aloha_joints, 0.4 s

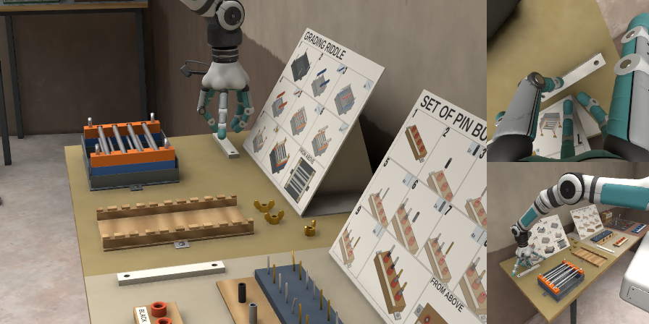R joints -8 76 52 0 52 15, 751 98 51, 0 0 -100, 99 -13 0, 33, tips 0 -25 147, 111 -36 131, 15 20 146, -14 20 147, -113 -37 129. Torso joints 861. Base. Camera 145 -1547 578, 34 88 -33, 93 -37 -1
[-0.140, 1.333, 0.904, -0.002, 0.900, 0.268, 0.21, 0.000, -0.025, 0.147, 0.111, -0.036, 0.131, 0.015, 0.020, 0.146, -0.014, 0.020, 0.147, -0.113, -0.037, 0.129, 0.861, 0.000, 0.000, 0.000]

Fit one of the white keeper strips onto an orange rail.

[-0.141, 1.380, 0.865, -0.002, 0.891, 0.269, 0.21, 0.000, -0.025, 0.147, 0.113, -0.037, 0.129, 0.015, 0.020, 0.146, -0.014, 0.020, 0.147, -0.113, -0.037, 0.129, 0.861, 0.000, 0.000, 0.000]
